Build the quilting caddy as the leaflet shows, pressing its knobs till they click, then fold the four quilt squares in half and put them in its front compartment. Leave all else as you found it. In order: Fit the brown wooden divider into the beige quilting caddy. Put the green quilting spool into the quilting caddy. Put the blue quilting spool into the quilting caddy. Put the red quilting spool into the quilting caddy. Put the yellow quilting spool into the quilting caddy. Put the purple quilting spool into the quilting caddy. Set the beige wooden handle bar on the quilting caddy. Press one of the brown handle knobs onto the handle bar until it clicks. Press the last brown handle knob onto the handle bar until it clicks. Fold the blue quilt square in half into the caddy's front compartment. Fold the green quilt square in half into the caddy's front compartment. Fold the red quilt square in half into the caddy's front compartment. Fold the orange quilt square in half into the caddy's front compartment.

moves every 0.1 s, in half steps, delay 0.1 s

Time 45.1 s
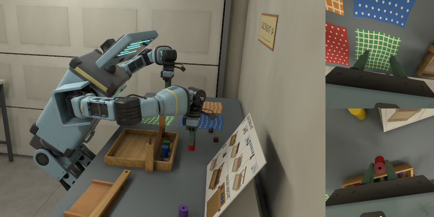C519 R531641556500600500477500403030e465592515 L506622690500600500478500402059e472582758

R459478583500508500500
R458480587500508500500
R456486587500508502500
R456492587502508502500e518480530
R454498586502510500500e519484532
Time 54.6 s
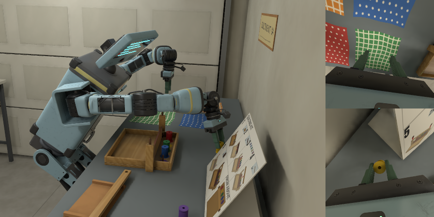C519 R563645558527593476433500426030e480592537 L506622690500600500478500402059e472582758

R426470542502486500500
R418478545502484500500e470476457
R418478545500482502500e475474470
R416480547500482502500e474478472
R416482547500482500500e476484474
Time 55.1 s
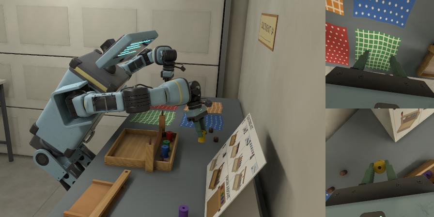C519 R543637569530593480444500417030e472585527 L506622690500600500478500402059e472582758

R414490543500482500500e478488476
R412498541500480502500e480486480
R412502541502480502500
R412508539502480502500
R419512533500480502500
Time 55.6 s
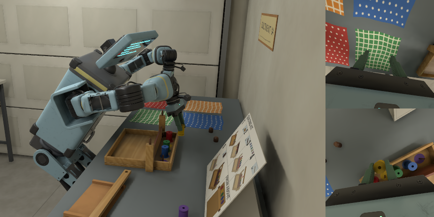C519 R519636581533593486460500408030e466581521 L506622690500600500478500402059e472582758

R431516528500482502500
R456522520
R479526510e504504502
R492524505
R498516502
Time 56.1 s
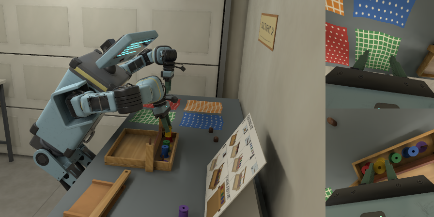C519 R507641586534593489469500405030e465582519 L506621690500600500478500402059e472582758

R500508500
hold
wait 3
R502500500
R504500500
R504502500
